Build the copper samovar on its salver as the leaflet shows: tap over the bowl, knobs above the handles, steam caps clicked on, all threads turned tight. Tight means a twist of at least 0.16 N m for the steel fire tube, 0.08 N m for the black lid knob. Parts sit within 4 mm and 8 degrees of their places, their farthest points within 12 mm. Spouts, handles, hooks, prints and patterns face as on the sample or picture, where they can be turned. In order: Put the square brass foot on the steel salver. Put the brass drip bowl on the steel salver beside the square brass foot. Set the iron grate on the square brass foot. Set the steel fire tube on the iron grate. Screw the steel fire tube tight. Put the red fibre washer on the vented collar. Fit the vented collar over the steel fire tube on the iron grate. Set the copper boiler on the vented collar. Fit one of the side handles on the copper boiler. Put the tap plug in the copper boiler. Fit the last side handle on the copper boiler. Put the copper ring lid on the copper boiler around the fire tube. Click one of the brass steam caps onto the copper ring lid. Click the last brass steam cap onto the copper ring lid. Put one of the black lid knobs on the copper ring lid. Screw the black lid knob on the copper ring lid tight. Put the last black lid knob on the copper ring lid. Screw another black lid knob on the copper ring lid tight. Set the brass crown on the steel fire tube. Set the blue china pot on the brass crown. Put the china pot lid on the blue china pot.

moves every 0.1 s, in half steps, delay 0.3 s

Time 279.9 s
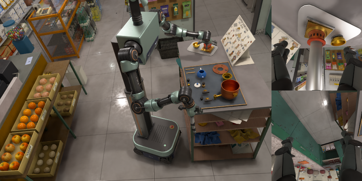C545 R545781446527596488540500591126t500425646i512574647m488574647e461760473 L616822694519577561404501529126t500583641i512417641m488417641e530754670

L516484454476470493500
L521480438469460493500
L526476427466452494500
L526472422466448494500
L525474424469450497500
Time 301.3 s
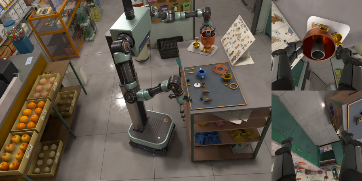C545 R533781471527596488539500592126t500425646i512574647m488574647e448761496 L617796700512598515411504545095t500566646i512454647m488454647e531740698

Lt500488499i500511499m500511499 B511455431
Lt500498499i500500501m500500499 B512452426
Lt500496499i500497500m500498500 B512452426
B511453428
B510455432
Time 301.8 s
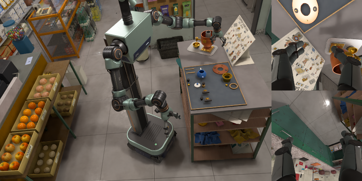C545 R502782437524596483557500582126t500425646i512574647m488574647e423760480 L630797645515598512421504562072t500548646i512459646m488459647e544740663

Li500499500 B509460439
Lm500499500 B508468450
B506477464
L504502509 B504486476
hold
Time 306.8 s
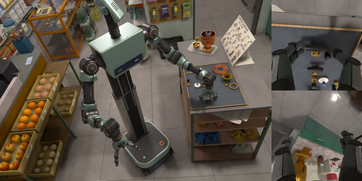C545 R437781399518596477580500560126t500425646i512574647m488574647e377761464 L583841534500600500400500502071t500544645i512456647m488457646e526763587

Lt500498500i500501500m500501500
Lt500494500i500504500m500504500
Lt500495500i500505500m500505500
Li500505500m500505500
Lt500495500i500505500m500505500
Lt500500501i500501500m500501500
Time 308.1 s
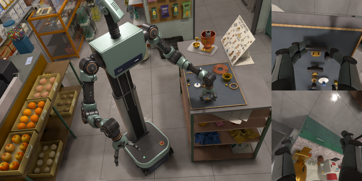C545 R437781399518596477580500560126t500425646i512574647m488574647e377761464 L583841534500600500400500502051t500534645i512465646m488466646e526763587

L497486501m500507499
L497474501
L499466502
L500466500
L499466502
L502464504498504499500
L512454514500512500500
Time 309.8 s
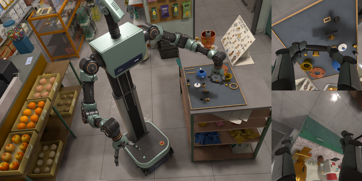C545 R437781399518596476580500560126t500425646i512574647m488574647e377760464 L604812556499600499412499547050t500534645i512466646m488467646e544742608

L531478538500520500500
L514488520
L501494505501504498500
hold
hold
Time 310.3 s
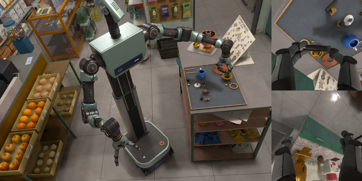C545 R437781399518596476580500560126t500425646i512574647m488574647e377761464 L619803572498600498430499571050t500534645i512466646m488467646e551731610

hold
hold
L496498500
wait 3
B499502504
B495507515
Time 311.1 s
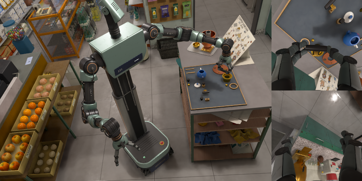C545 R437781399518596476580500560126t500425646i512574647m488574647e377761464 L620803573498600499431500572050t500534645i512466646m488467646e551731610

B488514532
L499500509497500501500 B482520548
B478525560
B475528567
B474530571
B474528569
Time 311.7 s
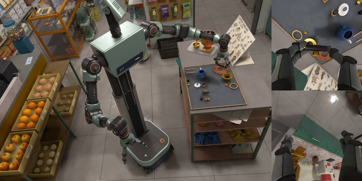C545 R451782405520596479575499566126t500425646i512574647m488574647e386760467 L618802593499600499425499566050t500534645i512466646m488467646e547731627

B478524560
B482520550
B488514535
B494507518
hold
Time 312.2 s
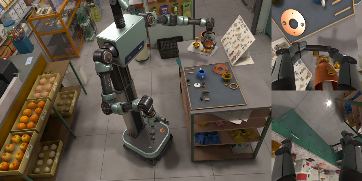C545 R490781437524596483557500582126t500425646i512574647m488574647e412760478 L607803660499600497411500546050t500534645i512466646m488467646e529731672

hold
hold
hold
L496498507500500500500
hold
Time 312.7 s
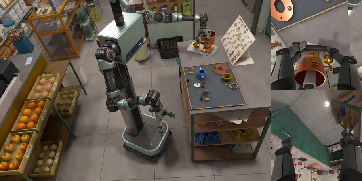C545 R499781444525596485551500586126t500425646i512574647m488574647e418760482 L600803675499600497408500540050t500534645i512466646m488467646e522731683

hold
hold
hold
L501492510500506500500
L505486526500512500500
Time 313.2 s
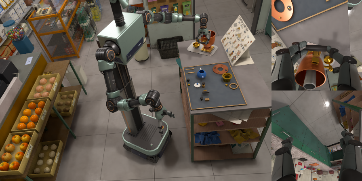C545 R499781445525596485551500586126t500425646i512574647m488574647e418761482 L600803675499600498408500540050t500534645i512466646m488467646e523731683

L512480545500518500500
L516480554500524500500
L516484547500522500500
L513492533500516500500
L506496518500510500500
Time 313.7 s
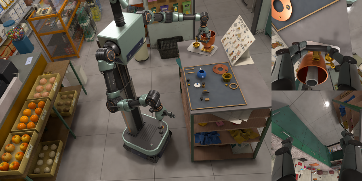C545 R499781444525596485551500586126t500425646i512574647m488574647e418761482 L602801680498600498412499547050t500534645i512466646m488467646e524730683

hold
L496496502501502498500
hold
hold
hold
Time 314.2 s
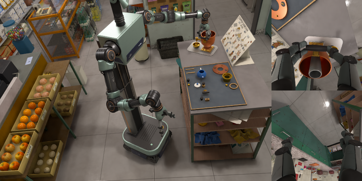C545 R499781445525596485551500586126t500425646i512574647m488574647e418761482 L605799688498600497419500558050t500534645i512466646m488467646e528729679

hold
hold
hold
hold
hold
hold
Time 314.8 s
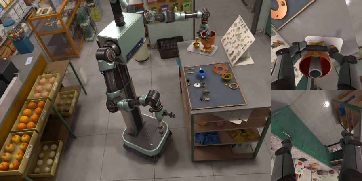C545 R499781445525596485551500586126t500425646i512574647m488574647e418761482 L605799688498600498419500559050t500534645i512466646m488467646e528729680

L496496500
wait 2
L493496500504500498500
L491498499505500496500
L494504499504500498500
L496506500
L497510498
L497510498
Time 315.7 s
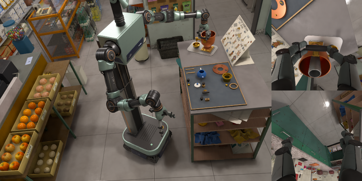C545 R499781445525596485551500586126t500425646i512574647m488574647e418761482 L605799688499600500419500559050t500534645i512466646m488467646e526728682

hold
hold
hold
L496506502
L498516503
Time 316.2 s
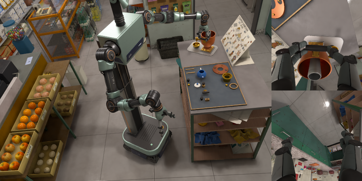C545 R499781445525596485551500586126t500425646i512574647m488574647e418761482 L605802688499600500419499559050t500534645i512466646m488467646e526730681

L497520501
L498516499
hold
hold
hold
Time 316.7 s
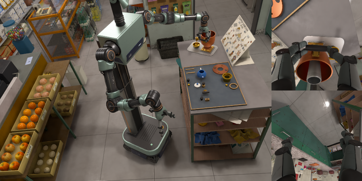C545 R499781445525596485551500586126t500425646i512574647m488574647e418761482 L605806688499600500419499559050t500533645i512466646m488467646e527732679

Lt500496500i500504500m500503500
L496496500t500501500i500501500m500501500
Lt500502500i500499500m500498500
Lt500502500i500497500m500497500
Lt500503500i500496500m500496500
Lt500506500i500493500m500493500
Li500496500
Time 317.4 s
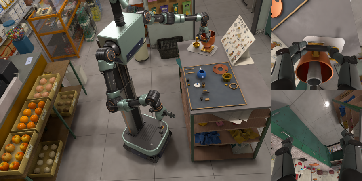C545 R499781445525596485551500586126t500425646i512574647m488574647e418761482 L605806688500600500419499559053t500535645i512465647m488467647e527732678

Lm500496500
L497492501t500495500i500505500m500505500
L498476499t500488500i500512500m500512500
L498458496t500488500i500512500m500512500
L493448481499502497500t500493500i500507500m500507500
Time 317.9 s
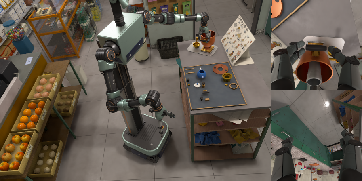C545 R499781445525596485551500586126t500425646i512574647m488574647e418761482 L605806688499600500419499559065t500541645i512459647m488459647e527732678

L487450459498506499500t500493499i500505499m500505499
L477474425500510500500t500497500i500503500m500503500
L475500398500514500500t500494499i500505499m500505499
L473520383500514500500t500486496i500512497m500512497
L471530377497514501500t500498500i500502500m500502500
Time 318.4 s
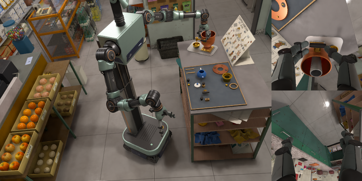C545 R499781445525596485551500586126t500425646i512574647m488574647e418761482 L604797684500600500420500560041t500529645i512471647m488471647e525727684

L474534381498514499500t500504501i500499501
L471536382500514500500m500495502
L471536382500512500500
L471536382500512500500
L472538380498514499500
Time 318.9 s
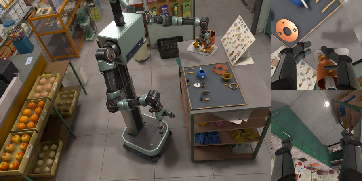C545 R499781444525596485551500586126t500425646i512574647m488574647e418761482 L598802655500600500428500570028t500522644i512477646m488477646e522738678

L473536383500514500500
L473538378500514500500
L473536383500512500500
L472538385498512499500
L473540386498514499500
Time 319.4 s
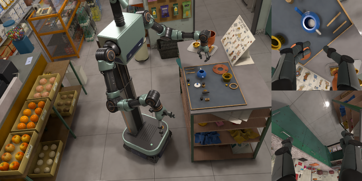C545 R499781445525596485551500586126t500425646i512574647m488574647e418761482 L592813623500600500437500578035t500526645i512475647m488475647e519757656

R496498502 L475542391500514500500
L476542401500512500500
L482536426499510497500
L487526452
L494514480500502500500
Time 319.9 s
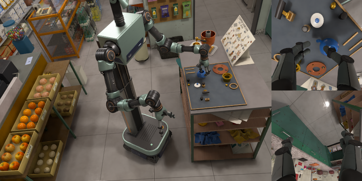C545 R499781444525596485551500586126t500425646i512574647m488574647e418761482 L586824592500600500447500585035t500526645i512475647m488475647e514765628

L497506493
hold
hold
hold
hold
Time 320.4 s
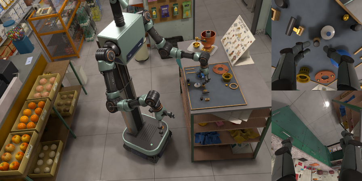C545 R498781444525596485551500586126t500425646i512574647m488574647e418761482 L583830580500600500451500587035t500526645i512475647m488475647e513765618

hold
L500498504
L501500505
hold
hold
hold
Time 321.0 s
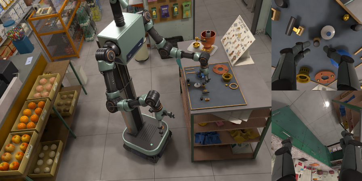C545 R499781444525596485551500586126t500425646i512574647m488574647e418761482 L584830581500600500451500587035t500526645i512475647m488475647e513765618

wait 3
L497514501500502500500
L497530501500504500500
L497536501
L497532501
L497518501
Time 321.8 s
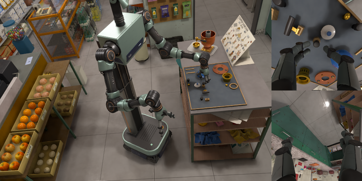C545 R499781444525596485551500586126t500425646i512574647m488574647e418761482 L584832581500600500452500588035t500526645i512475647m488475647e513765618

hold
hold
hold
Lt500496500i500505500m500505500
hold
Lt500496500i500505500m500505500
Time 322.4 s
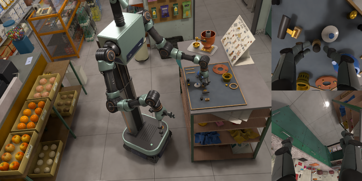C545 R499781444525596485551500586126t500425646i512574647m488574647e418761482 L584838580500600500453500588035t500526645i512475647m488475647e514764617

Lt500496500i500505500m500505500
Lt500496500i500505500m500505500
Lt500496500i500505500m500505500
Lt500496500i500505500m500505500
Lt500496500i500505500m500505500
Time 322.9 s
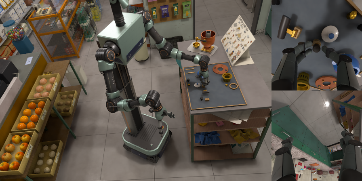C545 R499781444525596485551500586126t500425646i512574647m488574647e418761482 L584838580500600500453500588024t500521645i512481647m488481647e514764617

Lt500496500i500505500m500505500
Lt500501500i500502500m500501500
Lt500497499i500502499m500503499
Lt500494498i500504498m500505498
Lt500493497
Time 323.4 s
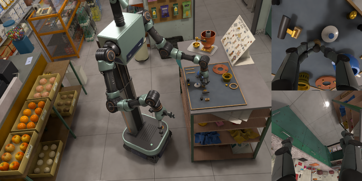C545 R499781444525596485551500586126t500425646i512574647m488574647e418761482 L584838580500600500453500588014t500517646i512487647m488486647e514764617

Lt500493497i500505498m500505498
Lt500493498m500506498
hold
hold
L499486502
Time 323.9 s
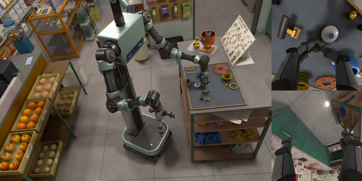C545 R499781444525596485551500586126t500425646i512574647m488574647e418761482 L584838580500600500453500588013t500517645i512488646m488486647e514764617

L499474502
L499468502
L498466503
L500462504500498500500
L501458510500492500500
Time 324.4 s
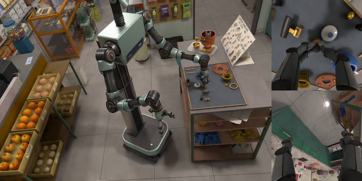C545 R499781444525596485551500586126t500425646i512574647m488574647e418761482 L584836580500600500453500588013t500516645i512488646m488486647e513765617

L508446529500482500500
L516434552500470500500
L525430578499462502500
L531436596499456502500
L533442607500452500500
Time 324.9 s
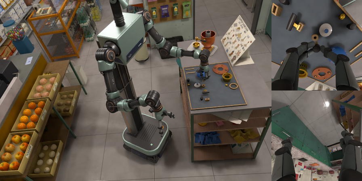C545 R499781444525596485551500586126t500425646i512574647m488574647e418761482 L584825583501600500447500585013t500516645i512488646m488486647e513765620

L532448609500452500500
L531452610500452500500
L531456610500452500500
L529458606500454500500
L527462598500456500500
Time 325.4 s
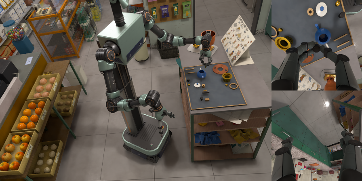C545 R499781445525596485551500586126t500425646i512574647m488574647e418760482 L592809607501600500418501558013t500516645i512488646m488486647e520760642

L520472575500466500500
L513480552500478500500
L505490526500488500500
hold
hold
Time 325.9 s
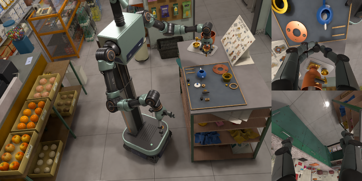C545 R499781445525596485551500586126t500425646i512574647m488574647e418760482 L599800633500600500402500522013t500516645i512488646m488486647e525748662

hold
hold
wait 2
L496498500
Li500504499
hold
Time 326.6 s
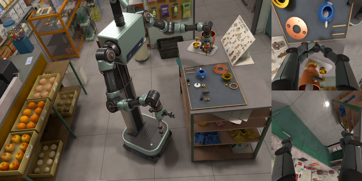C545 R499781445525596485551500586126t500425646i512574647m488574647e418761482 L600799637500600500401500517013t500516645i512488646m488486647e526747665

hold
B499504505
B495514518
B490528536
B486541552
B483548560
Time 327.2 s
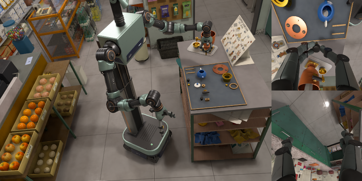C545 R500782446526596486550499586126t500425646i512574647m488574647e419761482 L600798638500600500401500516013t500516645i512487647m488486647e525747665

B483549562
B485542554
B490529539
L494488480 B495513518
hold
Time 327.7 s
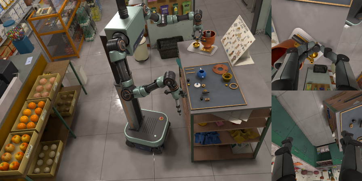C545 R527781482527596490535500594126t500425646i512574647m488574647e441761503 L592799689500600500400500498013t500516645i512487647m488486647e513746703

hold
hold
hold
hold
hold
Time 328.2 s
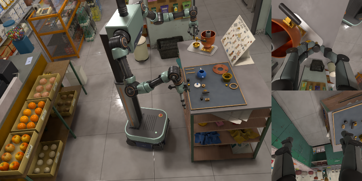C545 R535782494528596492528499596126t500425646i512574647m488574647e448760511 L585798705500600500400500491013t500516645i512487647m488486647e506747715

hold
hold
hold
hold
L503502514500496500500
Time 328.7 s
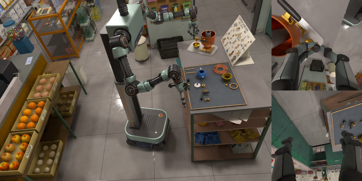C545 R536781497528596492528500596126t500425646i512574647m488574647e448761512 L586799708500600500400500491013t500516645i512487647m488486647e506747716

L507508530500488500500
L518514548500480500500
L525520559501474498500
L534526560501470498500
L534530551501472498500
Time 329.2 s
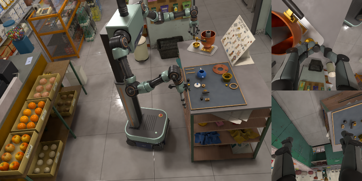C545 R536781496528596492528500596126t500425646i512574647m488574647e449761512 L587800711500600500401500486013t500516645i512487647m488486647e507746716

L529528534501478498500
L519520519501486498500
L508510510501492498500
L501502505
hold
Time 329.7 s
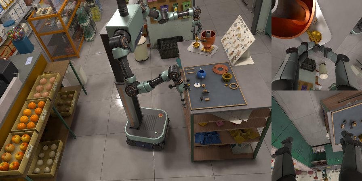C545 R536781496528596492528500596126t500425646i512574647m488574647e449761512 L595807723500600500406500465013t500516645i512487647m488486647e516743711

hold
hold
hold
hold
hold
hold
